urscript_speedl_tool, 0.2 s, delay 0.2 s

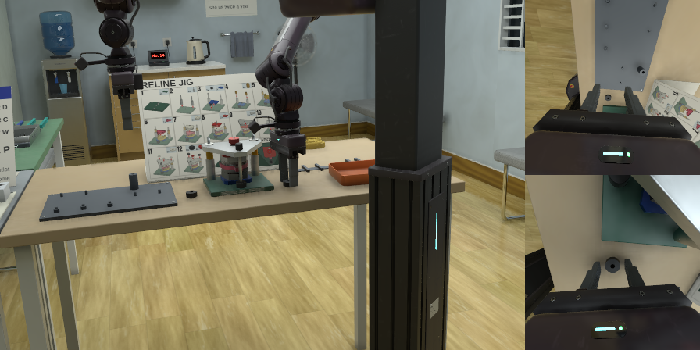R 49 393 1430, 0 100 0, -40 0 92, 44. L -326 217 1346, 1 100 0, -24 0 97, 44. Base. Camera 413, -1 26 97, 100 5 0

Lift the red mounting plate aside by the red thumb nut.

speedl(in_tool([-0.033, 0.048, -0.199, 0.00, 0.01, 0.48]), a=5) # right
rq_move(60) # right
speedl(in_tool([-0.141, 0.029, 0.016, 0.01, -0.03, 0.00]), a=5) # left
rq_move(106) # left
set_base([0.000, 0.000, 0.00])
